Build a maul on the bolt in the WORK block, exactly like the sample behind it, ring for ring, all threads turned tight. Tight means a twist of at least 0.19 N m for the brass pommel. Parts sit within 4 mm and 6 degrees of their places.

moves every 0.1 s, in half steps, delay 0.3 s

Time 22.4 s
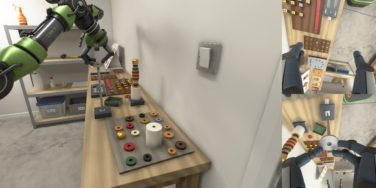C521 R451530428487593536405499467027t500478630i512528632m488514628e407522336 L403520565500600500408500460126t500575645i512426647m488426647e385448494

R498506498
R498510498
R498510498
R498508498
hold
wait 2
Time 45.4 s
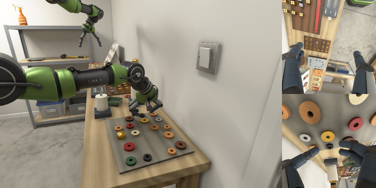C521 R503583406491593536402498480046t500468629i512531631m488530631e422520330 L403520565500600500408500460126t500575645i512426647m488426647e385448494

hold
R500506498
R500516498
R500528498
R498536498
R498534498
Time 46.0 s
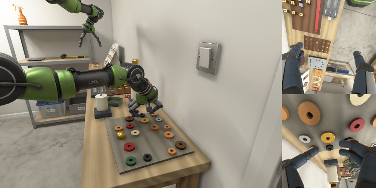C521 R503584406491593536402498480046t500468629i512531631m488530631e422520330 L403520565500600500408500460126t500575645i512426647m488426647e385448494

R498526498
hold
hold
R498500498
hold
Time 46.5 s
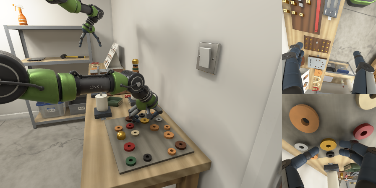C521 R503591407491593536402498480046t500468629i512531631m488530631e423519331 L403520565500600500408500460126t500575645i512426647m488426647e385448494

hold
Rt500508500i500492500m500491500
Rt500512500i500488500m500488500
Rt500512500m500488500
Rt500503500i500499501m500499500
Rt500500498i500500499m500502499
hold
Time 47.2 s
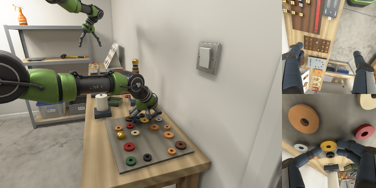C521 R503591407491593536402498480029t500477630i512524631m488521631e423519331 L403520565500600500408500460126t500575645i512426647m488426647e385448494

R498494498t500505498i500494498m500496499
R498480498
R492456501
R479428507502498500500
R462406513502496500500t500504498i500494498m500498499
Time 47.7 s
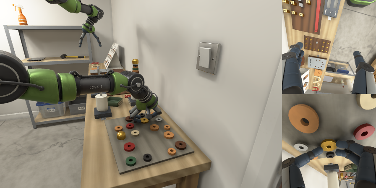C521 R503590407491593536402498480026t500479628i512523631m488520630e423519331 L403520565500600500408500460126t500575645i512426647m488426647e385448494

R445394521500494500500t500505498
R434388525500494500500m500498499
R428388527500494502500t500506498i500493498
R428390527500492502500i500492497m500498500
R426390526500492502500t500507497i500491496
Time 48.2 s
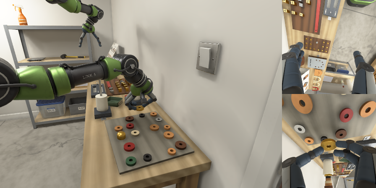C521 R493569411490593536403499477024t500480629i512524631m488516629e417522329 L403520565500600500408500460126t500575645i512426647m488426647e385448494

R426390528500492502500i500490496m500498500
R426388528500492500500t500508496i500489495m500498499
R426390528500492500500
R421394530500492500500t500509496i500488495m500498499
R413408533500494502500
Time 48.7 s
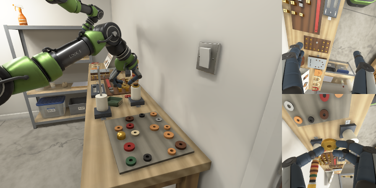C521 R479547417488593535404498472022t500480629i512524632m488514629e413522331 L403520565500600500408500460126t500575645i512426647m488426647e385448494

R402430535500494502500t500510495i500487494m500498499
R402454535
R409478532t500511494i500485493m500497499
R432494523
R460506511
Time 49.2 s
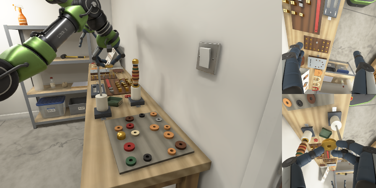C521 R460529425487593535405498468021t500480629i512524632m488512627e410521336 L403520565500600500408500460126t500575645i512426647m488426647e385448494

R484508502
hold
hold
R500500498502500500500
hold
